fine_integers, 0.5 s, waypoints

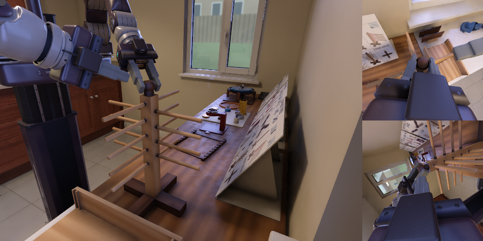R 584 -155 401, 8 91 -42, -9 -41 -91, 0. L 593 -75 367, 68 -32 -66, -44 -90 -1, 32. Base. Camera 921 -453 469, -49 79 -37, 85 53 2
58366,-15469,40051,-19964,1380,-269,0,59280,-7544,36731,26426,-6167,11953,3243,0,0,0

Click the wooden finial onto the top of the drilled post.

58377,-15465,40091,-19959,1381,-268,28,59253,-7464,37154,26474,-6034,11925,2268,-32,3,1
